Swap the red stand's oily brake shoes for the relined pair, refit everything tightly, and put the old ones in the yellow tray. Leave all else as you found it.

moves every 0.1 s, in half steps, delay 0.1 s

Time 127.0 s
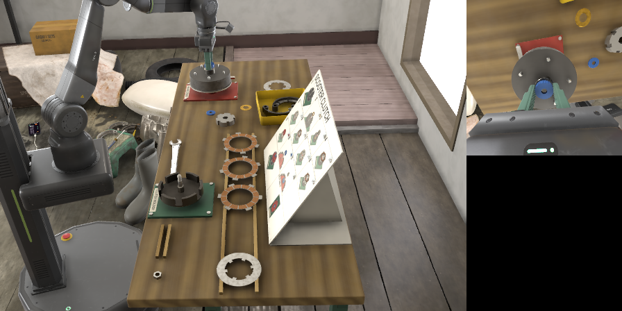C534 R461699694500600500481500402035e385608652

R499500498500612500500
R499500498500610500500
R499498498500610500500
R498498496500610500500
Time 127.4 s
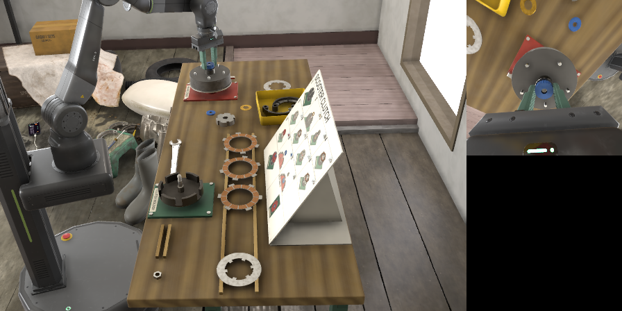C534 R461699694500600500410500456035e385608652

R498498496500610500500
R498498496500610500500
R498498496500610500500
R498498496500602500500
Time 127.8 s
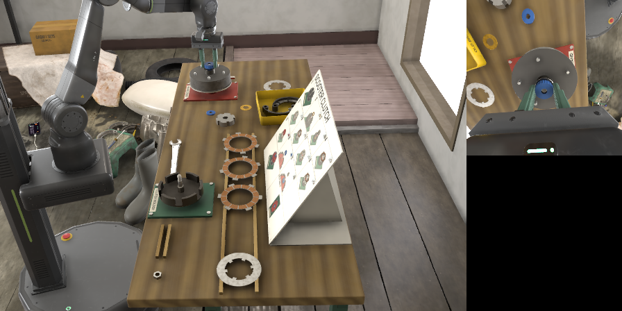C534 R461699694500600500406500535035e385608652

R498498496500564500500
R498498496500524500500
hold
hold
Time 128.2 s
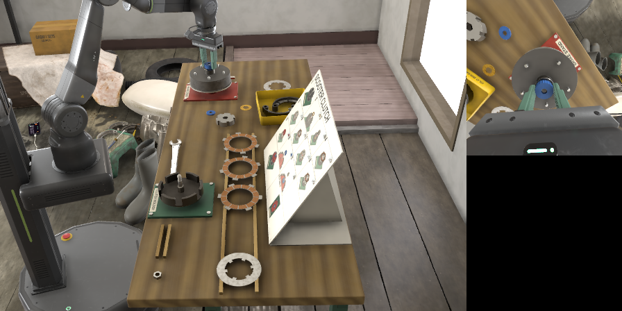C534 R461699694501600500420500560035e385608652

R498498496500500500513
hold
hold
hold
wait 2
